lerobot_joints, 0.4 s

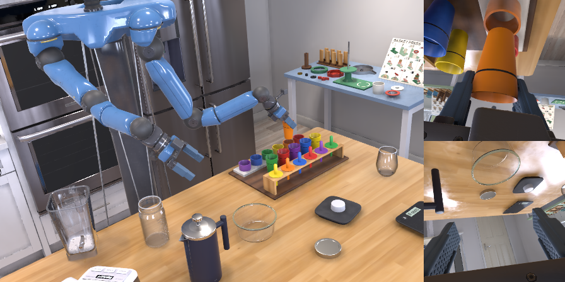R joints -42 65 28 33 -57 -39, 603 390 287, 13 73 -67, -95 27 12, 94. L joints 91 17 95 -13 -76 -160, 24 792 147, -23 57 -79, -93 -38 0, 51. Torso joints 826. Base. Camera 1955 546 1049, -89 -6 -44, -1 99 -11
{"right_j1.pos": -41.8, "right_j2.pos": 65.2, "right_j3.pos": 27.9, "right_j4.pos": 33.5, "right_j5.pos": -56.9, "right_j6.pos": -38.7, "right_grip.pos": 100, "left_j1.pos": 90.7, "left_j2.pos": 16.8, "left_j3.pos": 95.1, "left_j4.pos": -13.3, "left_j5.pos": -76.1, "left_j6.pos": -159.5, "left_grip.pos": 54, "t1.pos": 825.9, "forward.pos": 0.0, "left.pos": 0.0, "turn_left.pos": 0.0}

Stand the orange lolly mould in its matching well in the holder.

{"right_j1.pos": -41.8, "right_j2.pos": 65.1, "right_j3.pos": 27.9, "right_j4.pos": 33.4, "right_j5.pos": -57.0, "right_j6.pos": -38.6, "right_grip.pos": 100, "left_j1.pos": 90.2, "left_j2.pos": 15.1, "left_j3.pos": 90.3, "left_j4.pos": -14.4, "left_j5.pos": -70.1, "left_j6.pos": -157.0, "left_grip.pos": 44, "t1.pos": 825.9, "forward.pos": -0.1, "left.pos": -0.1, "turn_left.pos": 0.0}
